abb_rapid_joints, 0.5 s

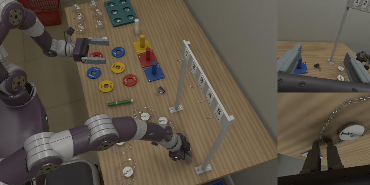R joints -10 68 14 57 -51 20 76, 678 -136 818, 50 -19 -85, 35 94 0, 18. L joints 47 -14 73 106 -65 -80 -166, 423 289 1075, 96 -28 -7, -28 -96 1, 94. Torso joints 714. Camera 421 -480 1875, 10 55 -83, 98 -22 -3
T_ROB_R: MoveAbsJ [-10.5,67.7,13.7,57.2,-51.1,20.5,76.1], vmax, fine, tool0;
T_ROB_R: g_MoveTo 17.9;
T_ROB_L: MoveAbsJ [47.5,-13.9,72.8,106.3,-65.2,-79.6,-166.1], vmax, fine, tool0;
T_ROB_L: g_MoveTo 94.0;
Set_torso [714.5];

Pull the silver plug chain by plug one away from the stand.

T_ROB_R: MoveAbsJ [-10.5,67.8,13.6,57.0,-51.1,20.5,76.1], vmax, fine, tool0;
T_ROB_R: g_MoveTo 0.0;
T_ROB_L: MoveAbsJ [47.4,-13.8,72.8,106.2,-65.1,-79.5,-166.1], vmax, fine, tool0;
